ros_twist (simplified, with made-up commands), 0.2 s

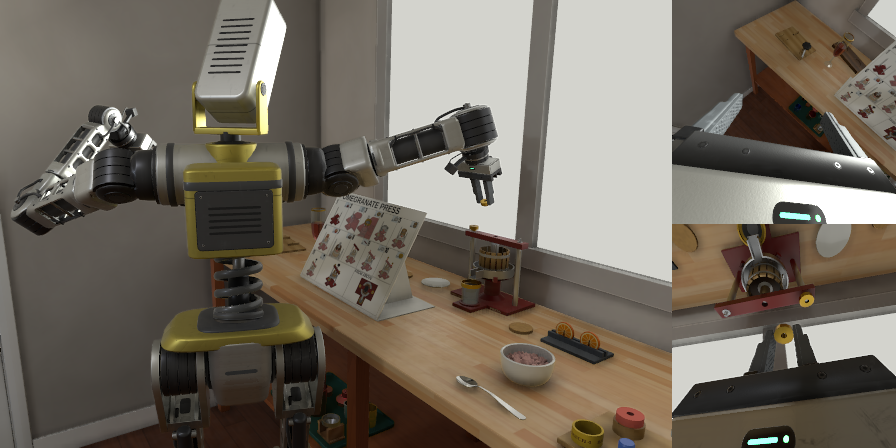R 275 -688 293, 17 -34 -93, 90 43 1, 25. L 517 213 380, 63 -44 -64, -58 -82 0, 110. Base. Camera -1074 13 551, 96 -20 -22, -20 -98 0

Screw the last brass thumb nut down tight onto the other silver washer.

right_twist: {linear: {x: 0.000, y: 0.000, z: 0.000}, angular: {x: 0.00, y: 0.00, z: 0.00}}
right_gripper: {position: 0.015}
left_twist: {linear: {x: 0.000, y: 0.000, z: 0.000}, angular: {x: 0.00, y: 0.00, z: 0.00}}
left_gripper: {position: 0.110}
cmd_vel: {linear: {x: 0.000, y: 0.000}, angular: {z: -0.47}}
